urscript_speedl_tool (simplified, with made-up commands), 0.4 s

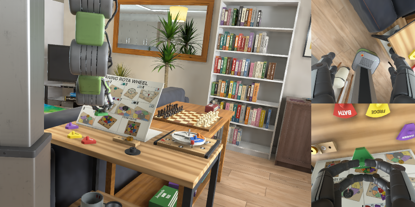R -226 308 1203, 12 97 19, -83 -1 56, 6, tips 18 -13 130, 18 10 131, -18 6 129, -18 -6 129. L -629 232 1029, 0 100 0, 89 0 45, 126, tips 18 74 147, 18 -74 147, -18 -74 147, -18 74 147. Base. Camera 422, 2 20 98, 100 -9 0

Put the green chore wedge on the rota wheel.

right: speedl(in_tool([-0.049, -0.249, 0.006, -0.01, -0.02, -0.03]), a=5)
right: rq_move(255)
right: set_thumb([0.000, 0.000, 0.000])
right: set_index([0.000, 0.000, 0.000])
right: set_middle([0.000, 0.000, 0.000])
right: set_ring([0.000, 0.000, 0.000])
left: speedl(in_tool([0.000, 0.001, 0.000, 0.00, 0.00, 0.00]), a=5)
left: rq_move(0)
left: set_thumb([0.000, 0.000, 0.000])
left: set_index([0.000, 0.000, 0.000])
left: set_middle([0.000, 0.000, 0.000])
left: set_ring([0.000, 0.000, 0.000])
set_base([0.000, 0.000, 0.000])
